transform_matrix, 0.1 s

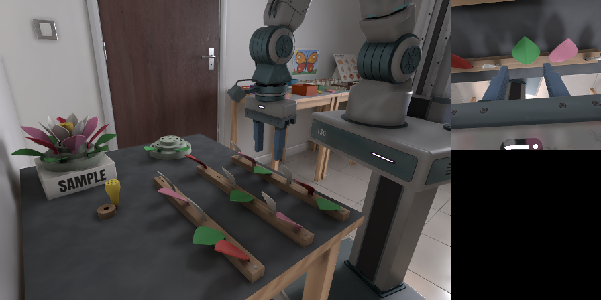R 401 20 863, -7 -2 -100, 28 -96 0, 50. Base. Camera 700 496 1080, -35 -86 -37, -93 36 2
matrix: 0.958 0.277 -0.073 0.401 0.276 -0.961 -0.023 0.020 -0.076 0.001 -0.997 0.863; gripper: 0.050
base: 0.000 0.000 0.000

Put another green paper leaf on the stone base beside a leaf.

matrix: 0.958 0.277 -0.073 0.400 0.276 -0.961 -0.023 0.020 -0.077 0.001 -0.997 0.853
